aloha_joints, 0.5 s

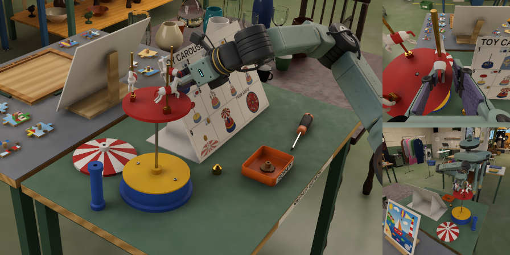R joints 33 111 -63 117 -110 93 76, 728 222 276, 78 12 -62, 15 -99 0, 28. Torso joints 619. Base. Camera -20 1034 835, 55 -65 -52, -74 -67 4
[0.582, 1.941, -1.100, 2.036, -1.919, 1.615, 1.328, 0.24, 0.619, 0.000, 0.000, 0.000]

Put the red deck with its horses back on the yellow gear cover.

[0.587, 1.920, -1.129, 2.070, -1.946, 1.602, 1.358, 0.17, 0.619, 0.000, 0.000, 0.000]
